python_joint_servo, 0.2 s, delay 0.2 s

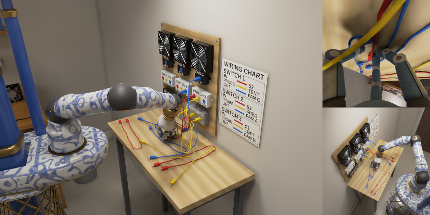R joints 51 69 66 104 -45 50 -164, 508 67 17, -6 45 -89, -98 -21 -5, 18, tips 0 -34 146, 7 3 147, -7 4 147. Torso joints 508. Base. Camera 179 -1123 771, 23 87 -44, 96 -28 -4
arm.servo_j([0.886, 1.199, 1.159, 1.811, -0.781, 0.871, -2.868])
arm.gripper.move(0.018)
arm.move_thumb(0.000, -0.034, 0.146)
arm.move_index(0.007, 0.003, 0.147)
arm.move_middle(-0.007, 0.004, 0.147)
torso.move(0.508)
base.move(0.000, 0.000, 0.000)

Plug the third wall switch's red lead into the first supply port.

arm.servo_j([0.896, 1.193, 1.156, 1.831, -0.784, 0.862, -2.862])
arm.gripper.move(0.017)
arm.move_thumb(0.000, -0.035, 0.146)
arm.move_index(0.006, 0.005, 0.147)
